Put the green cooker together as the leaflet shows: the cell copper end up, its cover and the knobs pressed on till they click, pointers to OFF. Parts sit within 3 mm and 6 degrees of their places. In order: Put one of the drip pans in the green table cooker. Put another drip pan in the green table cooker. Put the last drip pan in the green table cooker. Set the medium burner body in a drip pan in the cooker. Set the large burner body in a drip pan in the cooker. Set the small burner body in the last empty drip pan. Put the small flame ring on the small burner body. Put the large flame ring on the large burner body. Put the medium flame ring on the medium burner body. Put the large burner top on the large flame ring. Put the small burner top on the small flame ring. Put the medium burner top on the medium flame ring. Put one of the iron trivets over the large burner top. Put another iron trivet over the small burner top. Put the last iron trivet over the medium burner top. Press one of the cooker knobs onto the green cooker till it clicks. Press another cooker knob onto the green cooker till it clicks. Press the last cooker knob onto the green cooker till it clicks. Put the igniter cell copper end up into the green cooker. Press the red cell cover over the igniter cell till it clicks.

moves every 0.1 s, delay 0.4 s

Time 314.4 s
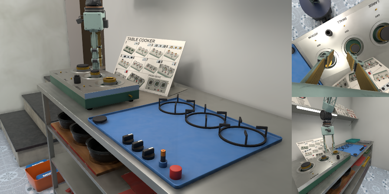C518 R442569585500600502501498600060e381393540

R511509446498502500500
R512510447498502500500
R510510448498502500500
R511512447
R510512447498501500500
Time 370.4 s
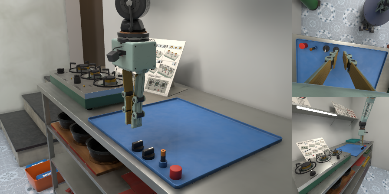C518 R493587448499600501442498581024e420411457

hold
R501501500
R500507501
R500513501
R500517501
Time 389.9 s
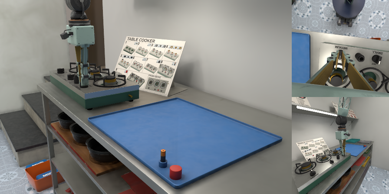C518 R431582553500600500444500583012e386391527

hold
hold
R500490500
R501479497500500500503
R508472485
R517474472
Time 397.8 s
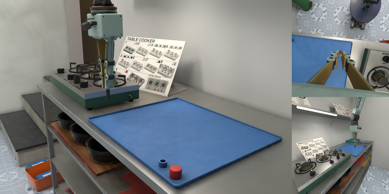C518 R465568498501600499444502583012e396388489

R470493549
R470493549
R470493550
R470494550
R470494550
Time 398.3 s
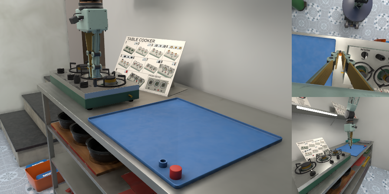C518 R449564524501600499445501584012e385382504

R470495550
R471496549
R473498545
R477500538
R486506525
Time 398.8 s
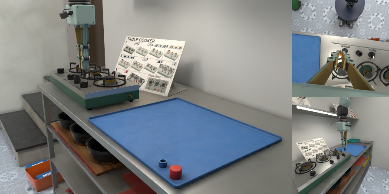C518 R431560552501600499445501584012e371379520

R494510512502501501500
R499508504
hold
hold
hold
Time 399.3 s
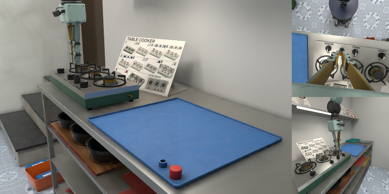C518 R420561570500600499445501584012e367380529

R500505501
R501509501
R501512501
R500511500
R500511500
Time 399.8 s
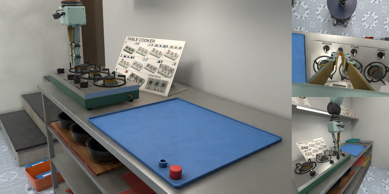C518 R419562571500600501446499584012e368380530

R500512500
R500512500
R500512500
R500512500
R500511500
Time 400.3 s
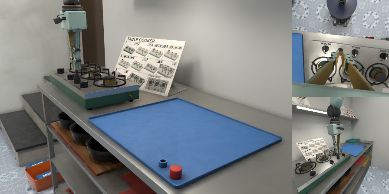C518 R420568571499600500446499584012e371383532

R500506500
hold
hold
R500501500500499500513
hold
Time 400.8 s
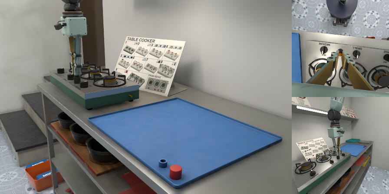C518 R420574571499600500446499584012e375387535

hold
R500501500
hold
hold
hold
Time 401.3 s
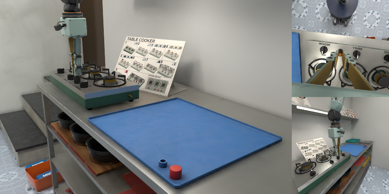C518 R420574571500600501445499584025e375387535

hold
R501489499
R503478496500500500517
R511473482
R520478468
R527486456499499501500
R529493452
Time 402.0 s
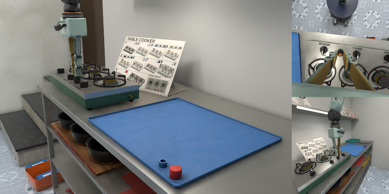C518 R420572571500600501445499584025e372384533

R531500451499498500500
R531502450499498499500
R530504450499498499500
R531506450498498499500
R531507449498497499500
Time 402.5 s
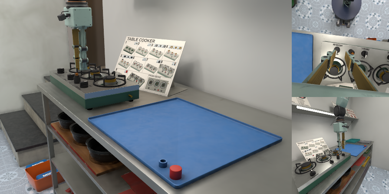C518 R432563552499600501444498583043e376381517

R531508450498497499500
R530508450498497499500
R531509450
R531508450498497498500
R531508450498497498500
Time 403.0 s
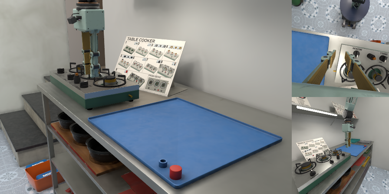C518 R447565529499600502440498580043e385383505

R530509450498497499500
R531509450498497499500
R531508450498497498500
R531508450498497498500
R531509450498497499500
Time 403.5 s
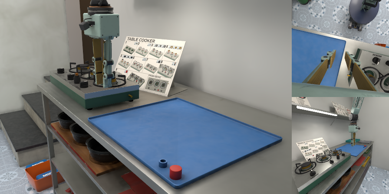C518 R463569503499600502436498577043e396388491

R531509450498497499500
R531509450498497498500
R531509450498497498500
R531509451498497498500
R531509451498497499500
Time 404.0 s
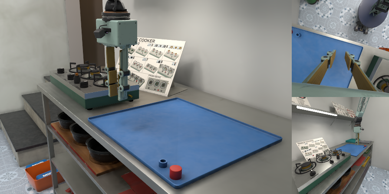C518 R480574475498600502431497572043e409398472

R531509450498498499500
R531510450498498498500
R530511450498498498500
R530511451498498498500
R531513451499498498500
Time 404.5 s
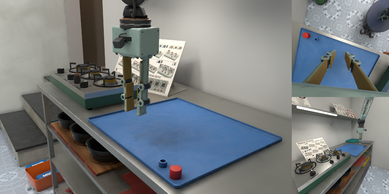C518 R495577452498600502427498569043e416406460

R530514452499498498500
R529517455
R526519460498499498500
R518519471
R510517483
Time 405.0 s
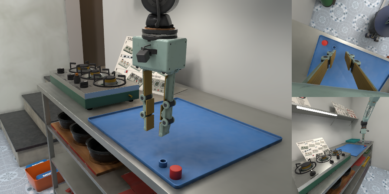C518 R512583424498600502425498566043e427424442

R505510494
R502504498
R500500500
hold
hold
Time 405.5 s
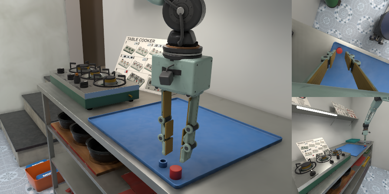C518 R522591408499600501424498565043e433436434

hold
R499507500
R499514500
R499517500
R499516500
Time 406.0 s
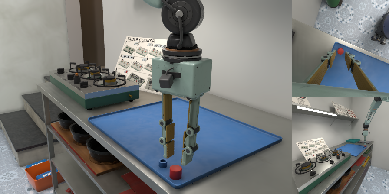C518 R522592408500600500424500565043e433435435

R500514500
R500513500
R500507500
hold
hold
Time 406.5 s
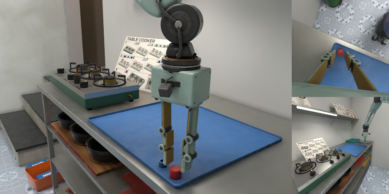C518 R522597408500600500424500565043e434438434

R500500500500500500478
R500500500
hold
hold
hold
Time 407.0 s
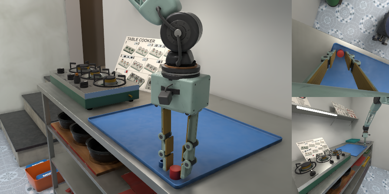C518 R522601408500600500424500565043e435440434

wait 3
R499490502
R497479505
R490471516
R483471528
R476475539
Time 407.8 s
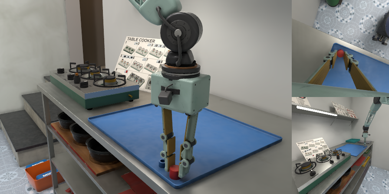C518 R522600408500600500424500565030e435439434

R473478544
R473484546
R472486546
R471489547
R471490547
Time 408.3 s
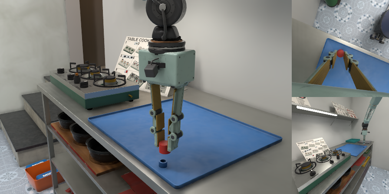C518 R512586424502600499424502565030e426422444

R472491547
R472491547
R471492547
R471493547
R470493548
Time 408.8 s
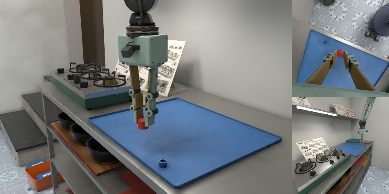C518 R499581445502600499424502565030e419410456

R471493547502501502500
R471493547
R472493547
R471493548
R471493548
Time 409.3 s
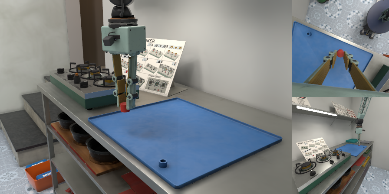C518 R482576473501600499424502565030e409398474

R471493548
R472493548
R471493548
R472493548
R471493548
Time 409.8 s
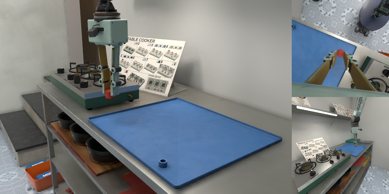C518 R468573495501600499424501565030e401392486

R471493548
R472493548501501501500
R472492548
R471494548
R471494548
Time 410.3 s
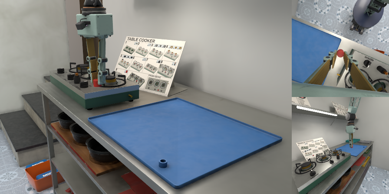C518 R452569519501600499424501565030e391386501

R472494548
R471494549
R471495549502500502500
R472496547
R475498542
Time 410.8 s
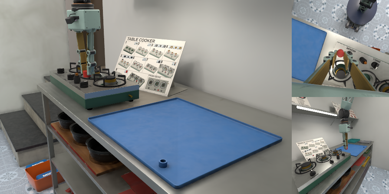C518 R437565544501600498425502566030e380382515

R479501536
R487506523
R495510511
R499508504
hold
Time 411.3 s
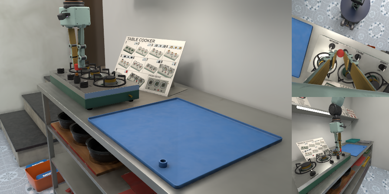C518 R423563567501600498425502566030e370381528

hold
R501500500
R501501500
R501505500
R501509501
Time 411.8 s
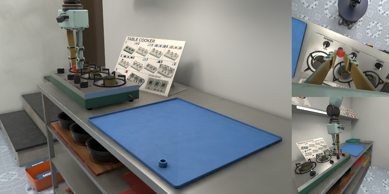C518 R420566572500600500425500566030e370382532

R501511501
R500511500
R500511499
R500511500
R500510500
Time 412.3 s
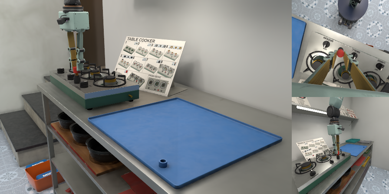C518 R421568572500600500425500566030e371383533

R500509500
R500508500
R501509500
R501510500
hold
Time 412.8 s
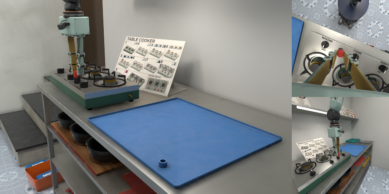C518 R420573572500600500425500566030e374386535

R501509500501500499500
hold
R501509500
hold
R501505500
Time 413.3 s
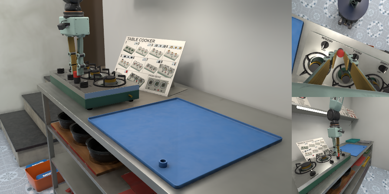C518 R420573572499600500425500566030e375387535

R501501500
R501499500
R501497500
hold
hold
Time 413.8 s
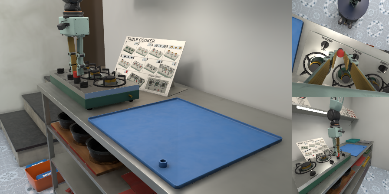C518 R420573572500600500425500566030e374386535

R501498500
R501500500500500500513
hold
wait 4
R500491500
R500480500500500500540
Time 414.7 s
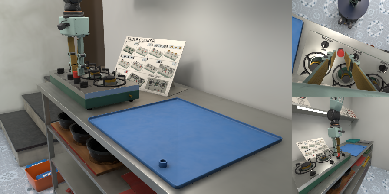C518 R421573572500600500425500566043e374386535

R499469499500500500540
R498465498500500500540
R493460495500500500532
R487458491
R482462487
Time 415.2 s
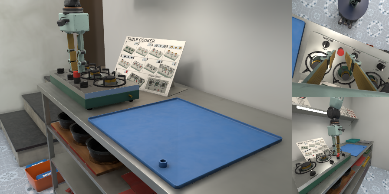C518 R420566572500600501425500566058e370382531

R479468484499500501500
R481478485
R486485489
R492494495
R497498499
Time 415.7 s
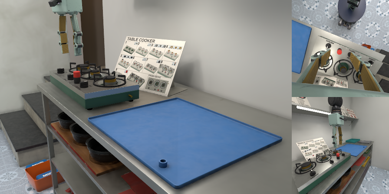C518 R415548567501600501425500566090e357372521

hold
hold
hold
hold
hold
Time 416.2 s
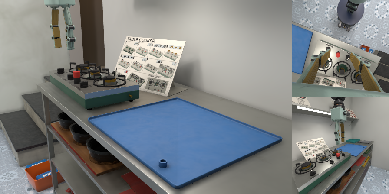C518 R409542564500600501425500566090e349368515

hold
hold
hold
hold
hold
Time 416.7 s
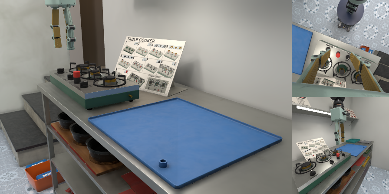C518 R409542564500600500425500566090e349368516

hold
hold
hold
hold
hold
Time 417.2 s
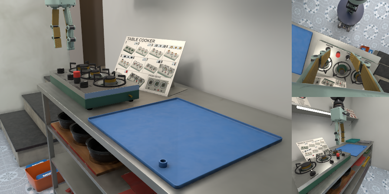C518 R410542564500600500425500566090e349368516

done
